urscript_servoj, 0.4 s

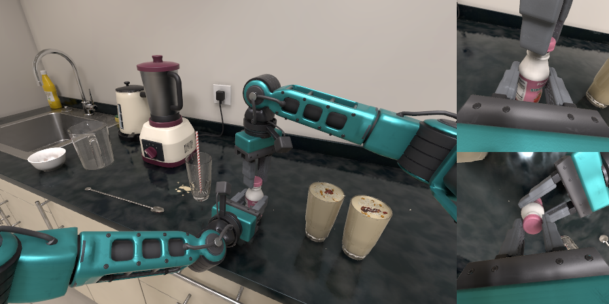R joints 84 43 -75 82 -96 100 -155, 525 -251 1030, 0 0 -100, -23 97 0, 32. L joints 77 -8 -117 69 -33 -34 -51, 525 -250 968, 61 -78 -14, -79 -62 0, 44. Torso joints 242. Camera 125 -32 1344, 83 -31 -47, -35 -94 0
servoj([1.4651, 0.7447, -1.3140, 1.4389, -1.6742, 1.7388, -2.7027]) # right
rq_move(167) # right
servoj([1.3457, -0.1382, -2.0362, 1.2121, -0.5836, -0.5946, -0.8928]) # left
rq_move(136) # left
set_torso([0.242])

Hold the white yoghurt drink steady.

servoj([1.5038, 0.7333, -1.2994, 1.3478, -1.6731, 1.7759, -2.5522]) # right
rq_move(193) # right
servoj([1.3455, -0.1388, -2.0362, 1.2109, -0.5842, -0.5939, -0.8922]) # left
rq_move(163) # left
